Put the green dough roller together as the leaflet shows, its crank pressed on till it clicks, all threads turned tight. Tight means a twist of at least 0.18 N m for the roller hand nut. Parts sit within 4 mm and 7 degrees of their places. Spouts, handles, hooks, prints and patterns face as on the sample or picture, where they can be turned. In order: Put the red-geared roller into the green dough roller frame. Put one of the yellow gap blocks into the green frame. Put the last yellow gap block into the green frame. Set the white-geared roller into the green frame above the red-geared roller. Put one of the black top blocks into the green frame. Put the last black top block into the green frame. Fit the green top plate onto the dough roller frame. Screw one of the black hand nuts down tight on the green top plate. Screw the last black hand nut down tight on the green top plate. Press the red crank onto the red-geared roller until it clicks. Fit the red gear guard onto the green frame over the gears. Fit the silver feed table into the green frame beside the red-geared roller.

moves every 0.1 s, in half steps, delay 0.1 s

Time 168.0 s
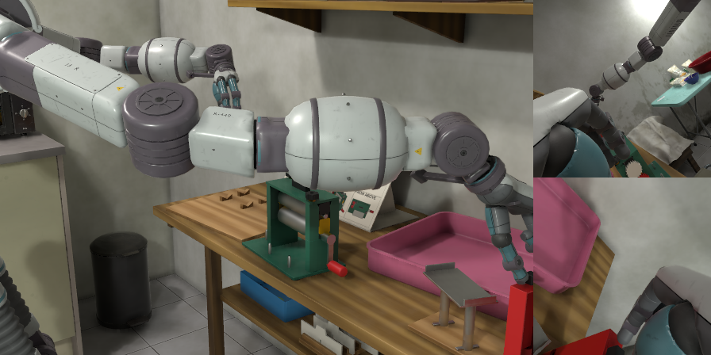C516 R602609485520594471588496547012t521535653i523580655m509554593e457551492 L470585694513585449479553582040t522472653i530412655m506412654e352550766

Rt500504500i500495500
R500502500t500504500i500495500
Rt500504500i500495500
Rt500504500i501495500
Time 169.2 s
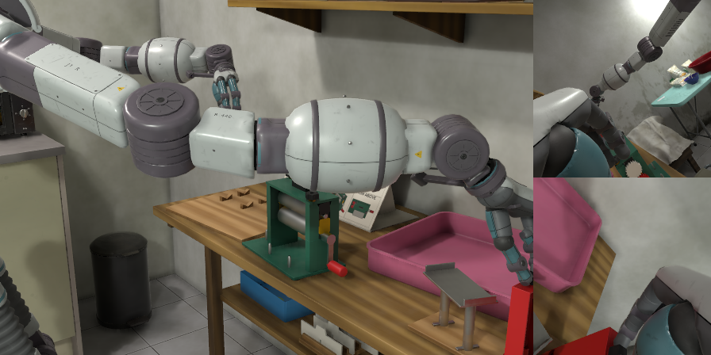C516 R602610485520594471588496548000t520543653i525572654m509554586e458552493 L470585694513585449479553582040t522472653i530412655m506412654e352550766

R465464496501502498500e459484437
R426472493m500500496
R393492490
R383494489t507532487m500501497
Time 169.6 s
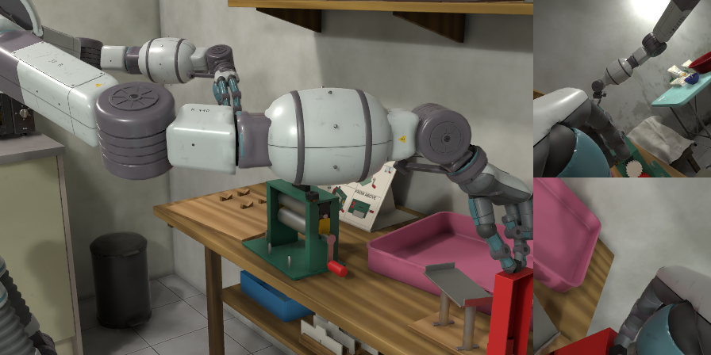C516 R592604485520593470588496547000t520543652i525572655m509554582e449549481 L470585694513585449479553582040t522472653i530412655m506412654e352550766

R381496490
R380498492
R381498495
R382496493503500503500 L500500500
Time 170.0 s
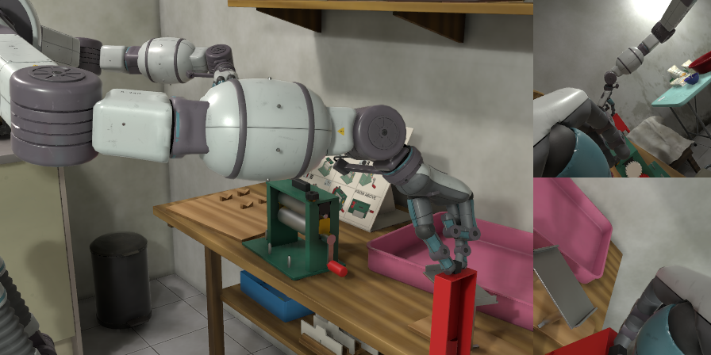C516 R567603483522593470588495547000t520543653i525572655m509555580e428539459 L470585694513585449479553582040t522472653i530412655m506412654e352550766

R380498492
R381496490
R381498490e433378474
R381496490e434388483
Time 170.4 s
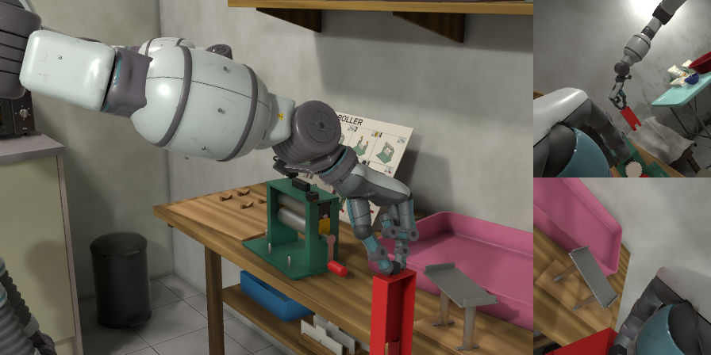C516 R543602481521593470588495547000t520543653i525572655m509555580e412515448 L470585694513585449479553582040t522472653i530412655m506412654e352550766

R380498492e433404487
R382492493t508533486m500501499
R386496494
R389504502
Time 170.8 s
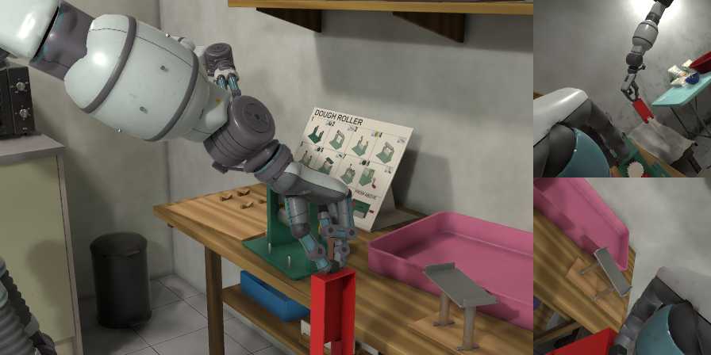C516 R516602480522593471588495547001t521543653i525572655m509556579e394491444 L470585694513585449479553582040t522472653i530412655m506412654e352550766

R403498517501502503500
R420496536
R438498557
R456498578
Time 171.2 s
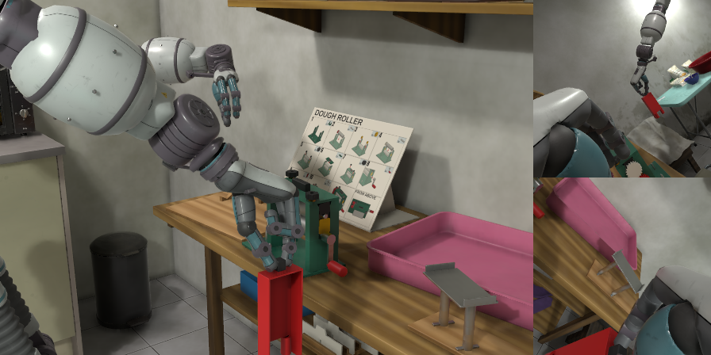C516 R500601485521593471588495547001t521543653i525572655m509556579e384487443 L470585694513585449479553582040t522472653i530412655m506412654e352550766

R471498596
R481498608
R488500614
R489498617
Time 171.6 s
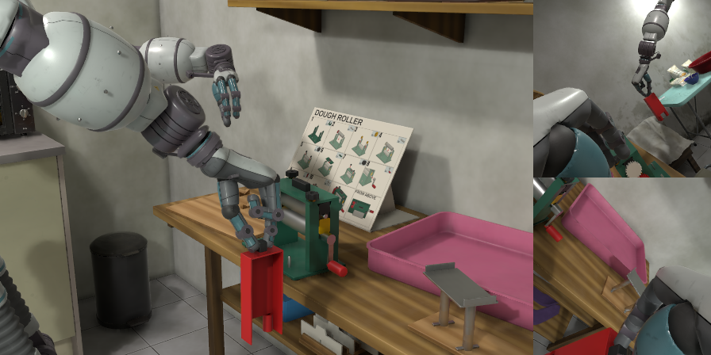C516 R494601505521593471588495546001t521543653i525572655m509556579e385492442 L470585694513585449479553582040t522472653i530412655m506412654e352550766

R489498617499498502500
R487498616
R487498616
R487498616
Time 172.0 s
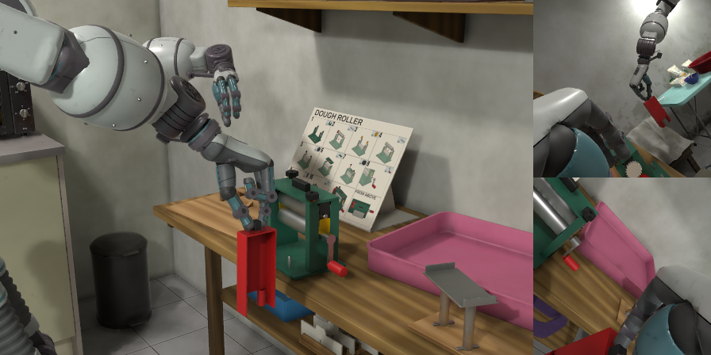C516 R491600532520594471588496547001t521543653i525572655m509556579e402507444 L470585694513585449479553582040t522472653i530412655m506412654e352550766

R489498617
R488500614
R488498614
R487498616e595594563
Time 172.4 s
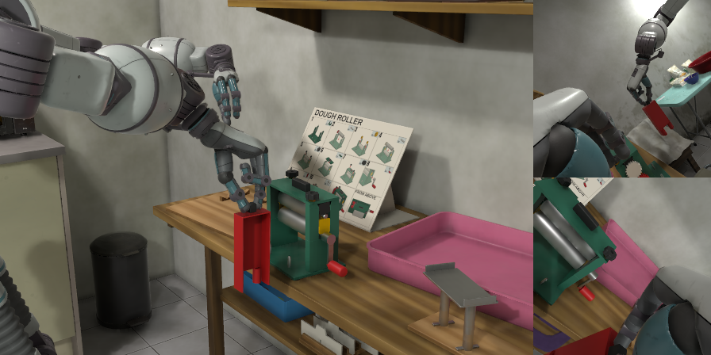C516 R489600553520594471588495547001t521543653i525572655m509556579e415521449 L470585694513585449479553582040t522472653i530412655m506412654e352550766

R487498616
R489498617
R489498617
R487500616e588582605
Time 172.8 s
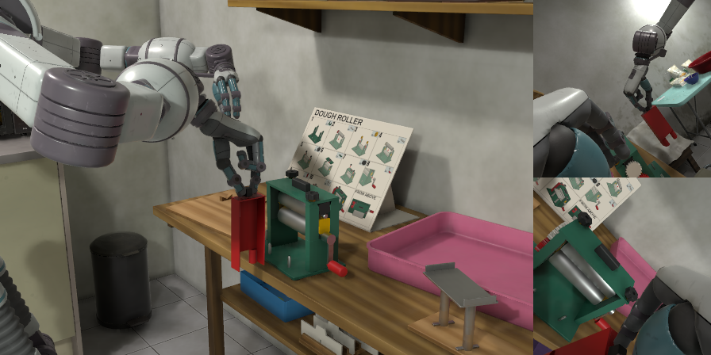C516 R487600578520594471588495547001t521543653i525572655m509556579e434541464 L470585694513585449479553582040t522472653i530412655m506412654e352550766

R487500616t509533486i506469485e581572613
R487498616e575566619
R487496616e567558623
R486500614e560554627
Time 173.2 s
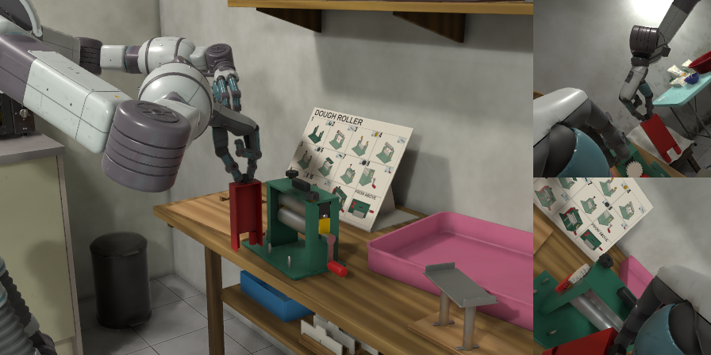C516 R484599602520594471588495546001t524543653i524572655m509556579e451556487 L470584694513585449479553582040t522472653i530412655m506412654e352550766

R489498615t505533486e553546629
R489498617e546536630
R491500611e537530623
R496498602e529522612
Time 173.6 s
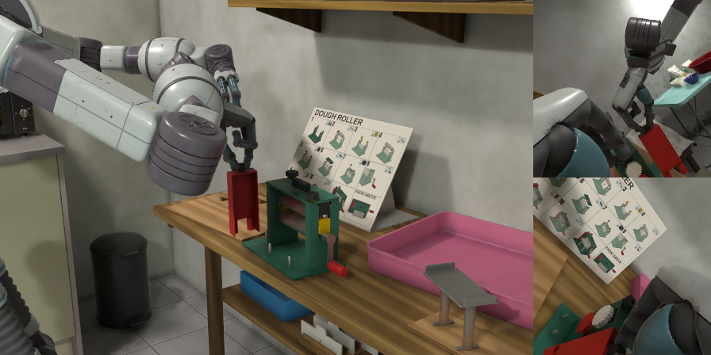C516 R482599629520594471589496546001t524543653i524572655m509556579e465568520 L470585694513585449479553582040t522472653i530412655m506412654e352550766

R509500584e518512587
R528500559
R550504528
R568510500t503533486
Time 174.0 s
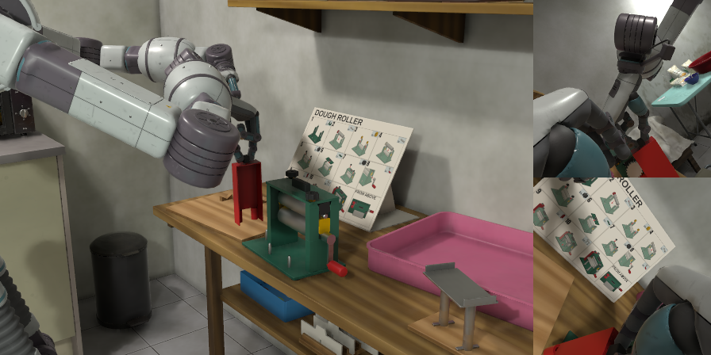C516 R485599642520594471588496546001t524543653i524572655m509556579e467569533 L470584694513585449479553582040t522472653i530412655m506412654e352550766

R574508481
R566506474e500482464
R545504480
R521500488501500498500
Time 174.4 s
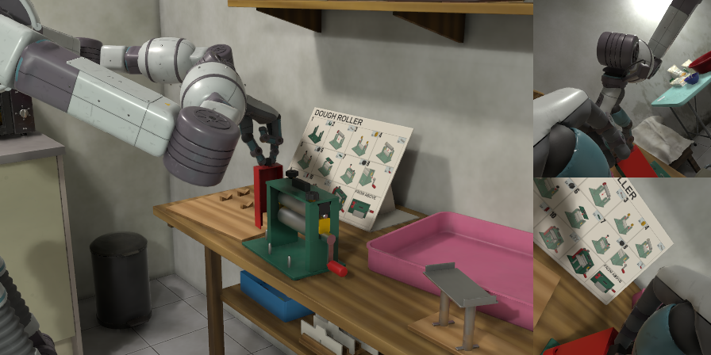C516 R499601639520594471589496546001t523543653i524572655m509556579e468567529 L470585694513585449479553582040t522472653i530412655m506412654e352550766

hold
hold
R500500500
hold
hold
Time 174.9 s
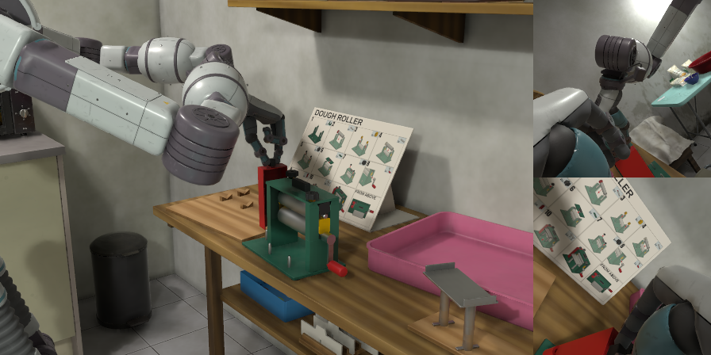C516 R500601638520594471588495546001t523543653i524572655m509556579e467566527 L470585694513585449479553582040t522472653i530412655m506412654e352550766

R501500498
hold
hold
hold
hold
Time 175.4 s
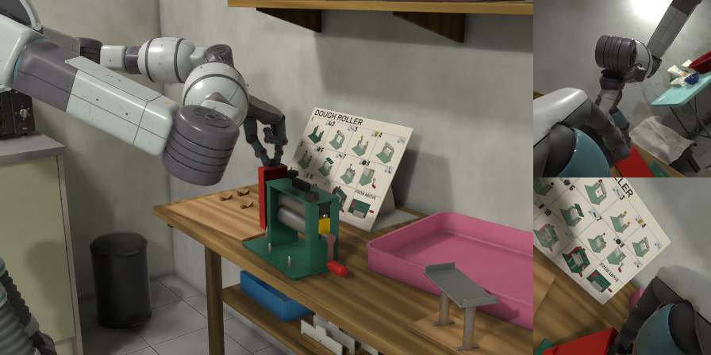C516 R500601638520594471588495546001t523543653i524572655m509556579e467566527 L470585694513585449479553582040t522472653i530412655m506412654e352550766

R503500499498498499500
R505500498497496501500
R506500496497496501500
R506500496497496501500t503532487i506468485
R505500498
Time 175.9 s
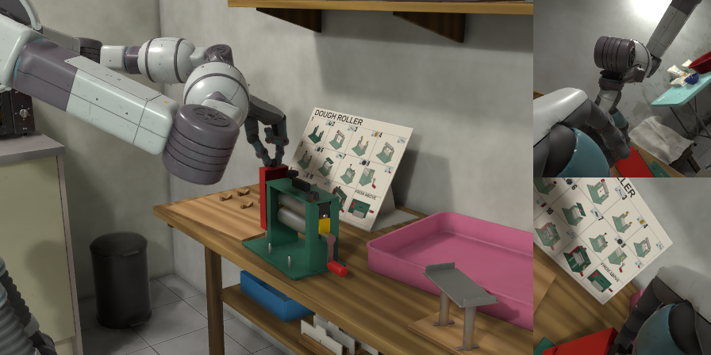C516 R501601638521593470588496548001t523543653i524572655m509556579e468565527 L470585694513585449479553582040t522472653i530412655m506412654e352550766

R505502498497498501500
R503504497
R503508499500498500500
R500510500
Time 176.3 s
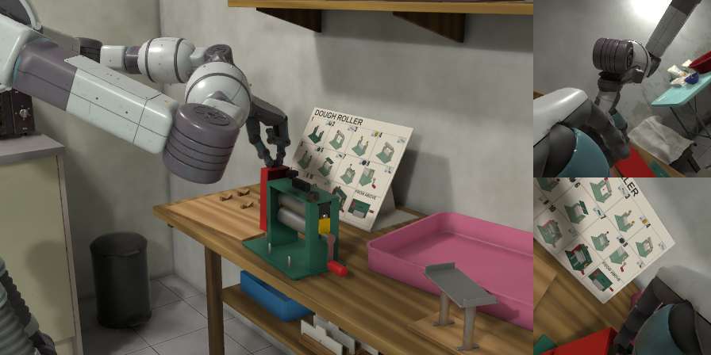C516 R502602637520593469587498550001t522543653i525572655m509556579e467565526 L470585694513585449479553582040t522472653i530412655m506412654e352550766

R500512500
R500500500
hold
hold
